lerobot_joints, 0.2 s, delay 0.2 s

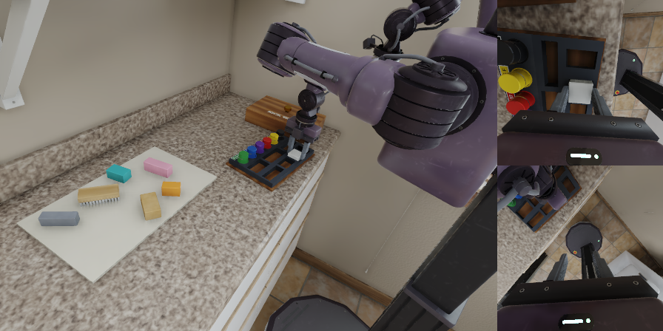R joints 151 31 -110 142 -55 42 -131, 268 -81 291, 0 0 -100, -39 -92 0, 48. L joints 91 -4 -113 79 -68 5 94, 439 -70 40, 0 0 -100, -98 -19 0, 43. Torso joints 864. Base. Camera -37 670 577, 56 -59 -59, -65 -75 13
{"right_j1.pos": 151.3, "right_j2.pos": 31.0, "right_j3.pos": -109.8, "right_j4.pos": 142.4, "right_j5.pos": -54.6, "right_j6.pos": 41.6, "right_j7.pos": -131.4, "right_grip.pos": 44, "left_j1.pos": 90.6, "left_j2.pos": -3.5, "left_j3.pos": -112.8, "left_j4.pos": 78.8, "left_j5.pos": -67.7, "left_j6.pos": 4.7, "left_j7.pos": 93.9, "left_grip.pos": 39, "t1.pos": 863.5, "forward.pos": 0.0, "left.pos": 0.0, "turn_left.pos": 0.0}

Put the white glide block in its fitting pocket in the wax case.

{"right_j1.pos": 151.3, "right_j2.pos": 31.0, "right_j3.pos": -109.9, "right_j4.pos": 142.4, "right_j5.pos": -54.6, "right_j6.pos": 41.6, "right_j7.pos": -131.4, "right_grip.pos": 44, "left_j1.pos": 90.5, "left_j2.pos": -3.6, "left_j3.pos": -112.9, "left_j4.pos": 78.6, "left_j5.pos": -67.6, "left_j6.pos": 4.7, "left_j7.pos": 93.9, "left_grip.pos": 53, "t1.pos": 863.5, "forward.pos": 0.0, "left.pos": 0.0, "turn_left.pos": 0.0}
